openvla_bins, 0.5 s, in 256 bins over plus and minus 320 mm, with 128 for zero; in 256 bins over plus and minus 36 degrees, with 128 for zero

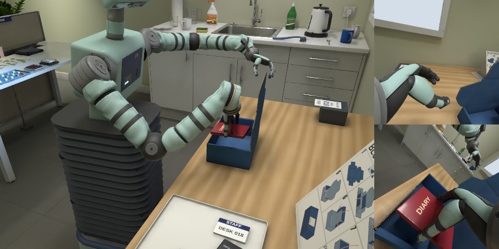R 158 15 1095, 0 87 49, 43 -44 79, 81, tips 13 -9 104, 18 86 105, 3 85 105. L 331 -217 1290, -15 89 -43, -98 -9 16, 43, tips 13 -12 104, 17 -67 105, 3 -68 105. Base. Camera 658, -1 -88 -48

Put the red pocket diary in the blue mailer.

138 141 155 128 112 119 214 128 128 128 128 128 128 128 128 128 128 128 128 128 128 128 137 128 128 128 128 128 128 128 128 128 128 128 128
